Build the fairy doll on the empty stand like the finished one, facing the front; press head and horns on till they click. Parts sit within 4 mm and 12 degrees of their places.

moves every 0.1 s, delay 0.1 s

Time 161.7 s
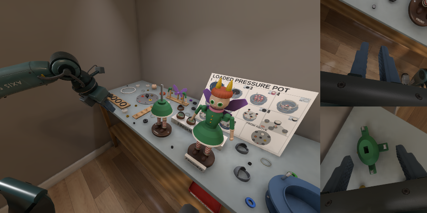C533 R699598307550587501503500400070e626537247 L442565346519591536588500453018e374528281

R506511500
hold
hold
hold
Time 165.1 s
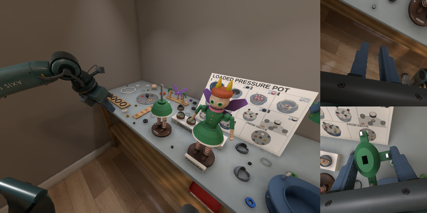C533 R613541312518585549594500465052e629524221 L442565346519591536588500453018e374528281

R451470502501481500500e492476514
R450470502501482500500
R450470502500482500500
R455472502500483501500
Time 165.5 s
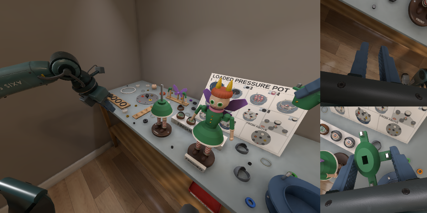C533 R592529313505585553600499491052e626515227 L442565346519591536588500453018e374528281

R465478501501486501500
R477486500501491501500
R490494500500496500500
hold
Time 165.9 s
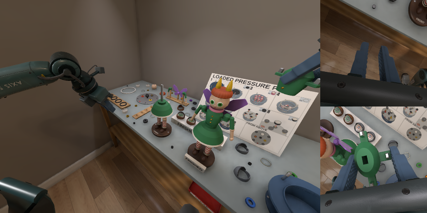C533 R577519314494585553599500511052e623508233 L442565346519591536588500453018e374528281

R500500500
hold
R500498500 L500498500
R500493500e500492498 L500493500e500493500
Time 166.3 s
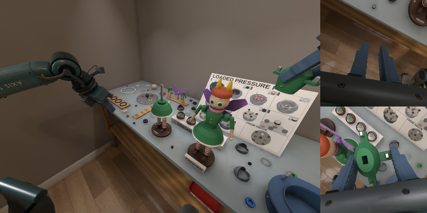C533 R576519314493585552599500512052e623508234 L442565346519591536588500453018e374528281

R500485500e500483498 L500485500e500484500
R500477500e500477499 L500477500e500478500
R500473500e499476500 L500473500e500476500
R500474500e499477501 L500474500e501478501
